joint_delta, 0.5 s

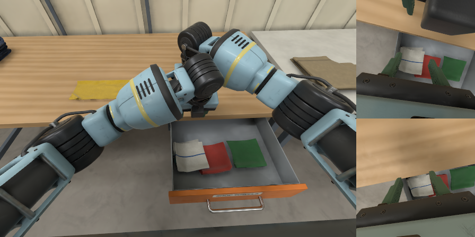R joints 101 8 -68 59 -117 96 45, 635 -73 918, 10 -1 -100, 1 -100 2, 62. L joints 91 -3 -67 82 43 -103 70, 535 -69 917, 32 1 -95, 1 -100 -1, 62. Torso joints 421. Base. Head -3 50. Camera 182 -4 1324, 64 -3 -77, -5 -100 0

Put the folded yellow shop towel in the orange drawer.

R500501500501500500501500 B539576500 E500500
